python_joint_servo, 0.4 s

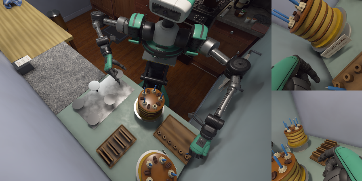R joints 103 101 -86 137 102 -39 57, 407 -193 277, 8 75 -65, 100 -8 3, 60, tips 15 -5 124, 15 98 125, 6 44 74, -10 40 66, -22 39 60. L joints 106 48 -112 72 86 -38 -3, 684 312 129, 19 24 -95, -88 47 -6, 9, tips 15 -30 124, 15 -64 125, 6 -43 74, -10 -40 66, -21 -39 60. Torso joints 276. Base. Camera 824 11 887, -48 -13 -87, -28 96 1
right.servo_j([1.794, 1.760, -1.494, 2.398, 1.774, -0.684, 0.990])
right.gripper.move(0.060)
right.move_thumb(0.015, -0.005, 0.124)
right.move_index(0.015, 0.098, 0.125)
right.move_middle(0.006, 0.044, 0.074)
right.move_ring(-0.010, 0.040, 0.066)
right.move_little(-0.022, 0.039, 0.060)
left.servo_j([1.859, 0.841, -1.950, 1.262, 1.496, -0.666, -0.052])
left.gripper.move(0.009)
left.move_thumb(0.015, -0.030, 0.124)
left.move_index(0.015, -0.064, 0.125)
left.move_middle(0.006, -0.043, 0.074)
left.move_ring(-0.010, -0.040, 0.066)
left.move_little(-0.021, -0.039, 0.060)
torso.move(0.276)
base.move(0.000, 0.000, 0.000)

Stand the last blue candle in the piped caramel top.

right.move_thumb(0.015, -0.004, 0.124)
right.move_middle(0.006, 0.044, 0.073)
right.move_ring(-0.010, 0.040, 0.065)
left.servo_j([1.823, 0.824, -1.936, 1.213, 1.524, -0.634, -0.122])
left.gripper.move(0.008)
left.move_index(0.016, -0.063, 0.125)
left.move_middle(0.006, -0.043, 0.073)
left.move_little(-0.021, -0.040, 0.060)
